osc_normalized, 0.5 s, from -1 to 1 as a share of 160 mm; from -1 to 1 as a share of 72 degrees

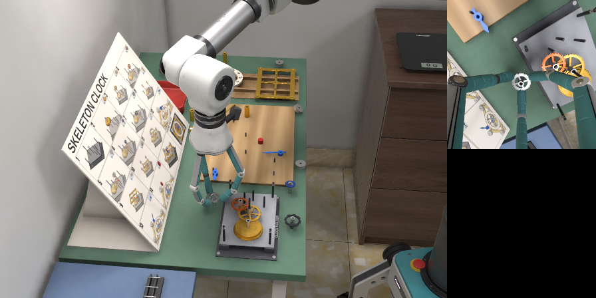R 673 38 57, 0 0 -100, -26 97 0, 24, tips 0 -19 199, 16 9 199, -15 9 199. Base. Camera 770 931 946, -10 -76 -65, -99 15 -2

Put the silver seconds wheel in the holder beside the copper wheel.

[-0.264, -0.004, 0.162, -0.002, 0.007, 0.673, 0.89, 0.000, 0.000, 0.000, 0.000, 0.000, 0.000, 0.000, 0.000, 0.000, 0.000, 0.000, 0.000]
